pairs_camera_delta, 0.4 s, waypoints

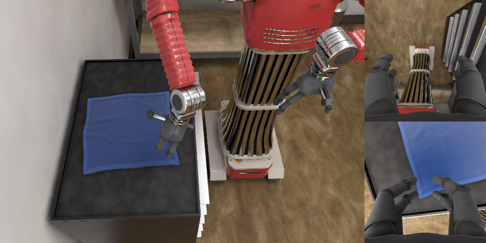R -58 76 947, -31 57 76, 16 -76 63, 32, tips 18 -24 146, 18 24 147, -18 24 146, -18 -24 147. L 367 -48 887, 0 55 84, -100 3 -1, 126, tips 18 74 147, 18 -74 147, -18 -74 147, -18 74 147. Camera 908, 0 -55 -84

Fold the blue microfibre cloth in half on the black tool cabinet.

R: position x=+17 y=+42 z=+13 rotation rx=+6.4 ry=-16.8 rz=-13.1 grip=+1 thumb thumb_x=+0 thumb_y=+0 thumb_z=+0 index index_x=+0 index_y=+1 index_z=+0 middle middle_x=+0 middle_y=+0 middle_z=+0 ring ring_x=+0 ring_y=-1 ring_z=+0 | L: position x=+0 y=+0 z=+0
